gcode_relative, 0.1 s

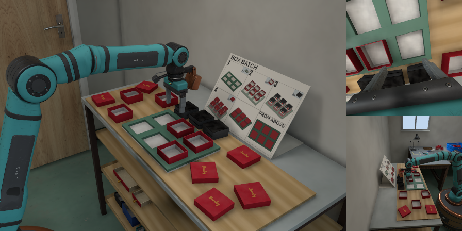R 787 245 100, 0 -1 -100, -22 97 -1, 93. Camera 348 -932 780, 30 81 -50, 94 -34 0

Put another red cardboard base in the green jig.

G91 G1 X2.9 Y22.3 Z0.2 A0.0 B0.0 C-0.1 S93.2
